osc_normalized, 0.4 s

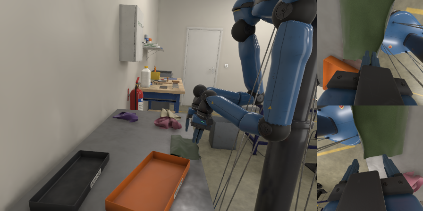R 281 -187 68, 5 0 -100, 100 -3 5, 72. L 289 -41 68, 19 0 -98, -98 2 -19, 8. Base. Camera 442 892 469, 4 -97 -24, -100 -6 5

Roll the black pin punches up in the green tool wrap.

[0.264, -0.175, 0.023, -0.001, 0.041, 0.001, -0.71, 0.237, -0.154, 0.015, -0.005, -0.108, 0.001, 0.81, 0.000, 0.000, 0.000]
